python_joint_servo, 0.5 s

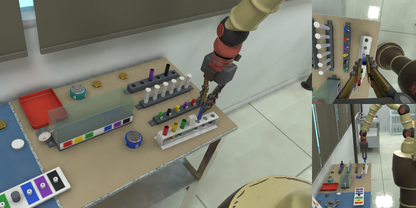R joints 12 14 37 100 0 28 -120, 514 -104 134, 0 0 -100, -95 -31 0, 13. Torso joints 262. Camera 0 447 782, 59 -41 -69, -43 -89 16
arm.servo_j([0.212, 0.250, 0.640, 1.750, -0.003, 0.497, -2.098])
arm.gripper.move(0.013)
torso.move(0.262)

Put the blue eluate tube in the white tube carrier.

arm.servo_j([0.211, 0.286, 0.651, 1.729, -0.004, 0.482, -2.087])
arm.gripper.move(0.009)
